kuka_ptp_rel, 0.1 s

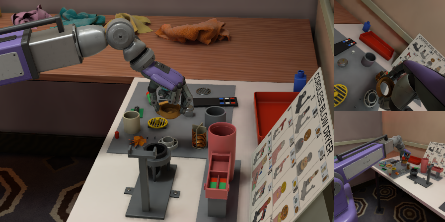R joints -27 98 84 -11 -63 19, 656 290 116, 0 0 -100, 98 18 0, 48, tips 15 14 122, 24 77 123, 6 77 123, -8 29 66, -17 31 58. Torso joints 498. Base. Camera 1076 -865 795, -31 82 -49, 94 33 -4

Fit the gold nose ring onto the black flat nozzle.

PTP_REL {A1 2.13, A2 0.19, A3 -6.9, A4 1.41, A5 0.12, A6 -2.36}
GRIP(33.5)
